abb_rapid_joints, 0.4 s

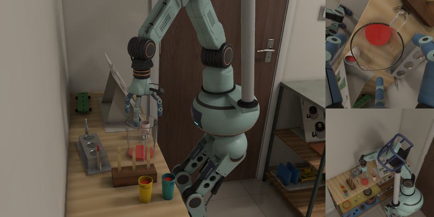R joints -38 23 100 -6 50 34, 384 302 176, 0 1 -100, 99 12 1, 128, tips 0 -72 147, 62 36 147, -62 36 147. Torso joints 269. Base. Camera 576 1390 697, -22 -89 -41, -97 23 3
MoveAbsJ [-37.6,23.1,100.1,-6.1,49.7,34.5], vmax, fine, tool0;
g_MoveTo 127.7;
Set_thumb [0.0,-72.0,146.7];
Set_index [61.7,36.0,147.0];
Set_middle [-62.5,36.0,147.1];
Set_torso [268.8];
Set_base [0.0,0.0,0.0];

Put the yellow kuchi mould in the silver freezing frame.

MoveAbsJ [-43.5,27.3,91.0,-7.4,51.2,31.9], vmax, fine, tool0;
g_MoveTo 96.8;
Set_thumb [0.0,-60.7,147.2];
Set_index [45.1,26.6,146.9];
Set_middle [-47.0,27.3,147.0];
Set_base [-0.1,-0.2,0.0];
